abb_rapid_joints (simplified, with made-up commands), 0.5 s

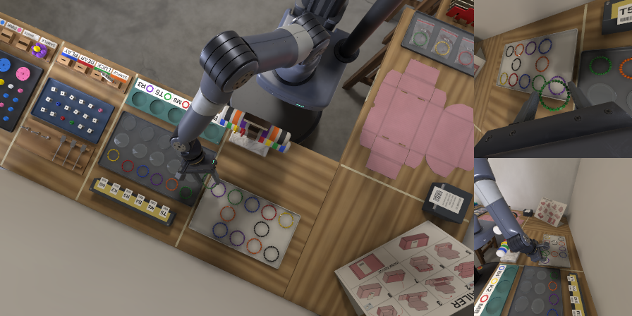R joints 27 54 88 61 46 86, 568 -107 105, 44 48 -76, 40 -86 -31, 60. Torso joints 541. Base. Camera 512 -11 1108, -6 -4 -100, -41 91 -1
MoveAbsJ [27.5,53.6,87.8,61.1,45.6,86.4], v10, fine, tool0;
g_MoveTo 60.3;
Set_torso [541.3];
Set_base [0.0,0.0,0.0];

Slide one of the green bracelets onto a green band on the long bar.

MoveAbsJ [39.8,48.3,98.1,62.8,51.2,102.7], v200, fine, tool0;
g_MoveTo 58.3;
